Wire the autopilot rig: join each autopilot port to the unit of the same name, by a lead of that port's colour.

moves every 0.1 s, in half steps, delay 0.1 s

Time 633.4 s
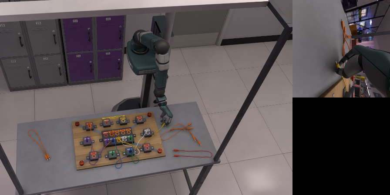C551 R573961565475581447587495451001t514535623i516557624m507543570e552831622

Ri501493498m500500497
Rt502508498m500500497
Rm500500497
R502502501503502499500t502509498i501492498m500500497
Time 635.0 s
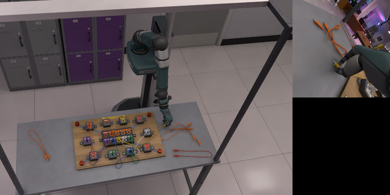C551 R576960565491599493551499414001t515535624i516558625m507544565e550827624

R502500497509532480500
R502500497509532480500
R502502497508532479500
R500502496506532478500
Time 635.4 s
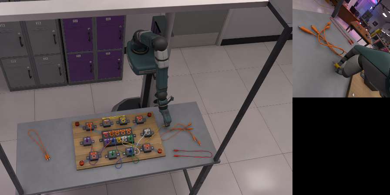C551 R577960564505600501530500405001t514535624i516558625m506544565e549827623

R500502496504532477500
R499502497504530477500t502505499i501495499
R499502497502530476500t502506498i501494498m500500499
R499502497501530475500t502508498i501493498
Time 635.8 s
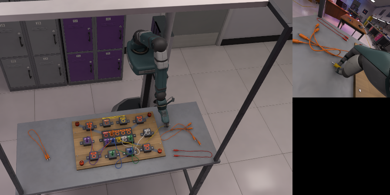C551 R578960564522597502508500400001t514535624i516558625m506544565e548828622

R501502498499528474500i501492497m500500498
R501502498497528473500t502510497i501491497
R501504498496528472500i502490497
R500504500496526472500t502510497m500501499
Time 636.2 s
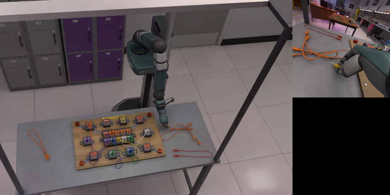C551 R578960563541591494487500401000t514535624i516557625m506544564e548829621

R500504500494524471500
R501506498492524470500
R500506500490522469500
R502506501489520468500
